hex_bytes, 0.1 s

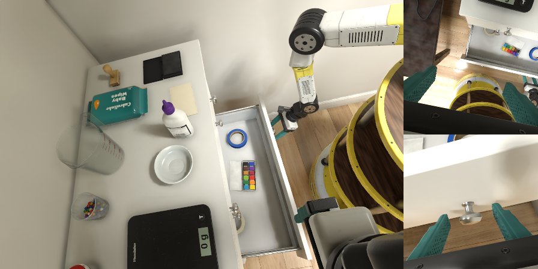R 163 1124 519, -50 86 -8, -13 1 99, 71. L 87 368 -31, 0 100 0, -14 0 99, 110. Camera 1203, -18 89 42, 98 20 0

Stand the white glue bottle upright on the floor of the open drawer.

8267F77917FC7E07FE16B800800800800800800000
